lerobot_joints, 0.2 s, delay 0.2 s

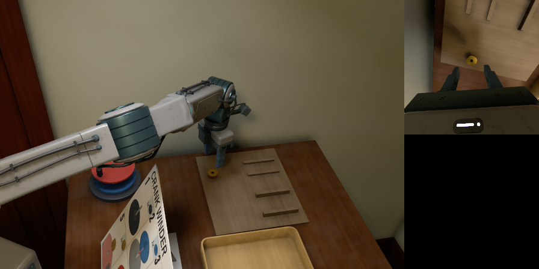R joints 46 81 53 50 -57 69 -147, 676 -310 90, 0 0 -100, -61 -79 0, 52. Torso joints 608. Base. Camera -154 -577 924, 71 26 -65, 37 -93 3
{"j1.pos": 45.8, "j2.pos": 80.5, "j3.pos": 52.8, "j4.pos": 50.4, "j5.pos": -57.2, "j6.pos": 69.3, "j7.pos": -147.2, "grip.pos": 47, "t1.pos": 608.2, "forward.pos": 0.0, "left.pos": 0.0, "turn_left.pos": 0.0}

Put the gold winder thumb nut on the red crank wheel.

{"j1.pos": 45.4, "j2.pos": 82.0, "j3.pos": 52.0, "j4.pos": 49.8, "j5.pos": -57.7, "j6.pos": 67.8, "j7.pos": -147.2, "grip.pos": 47, "t1.pos": 608.1, "forward.pos": 0.0, "left.pos": 0.0, "turn_left.pos": 0.0}
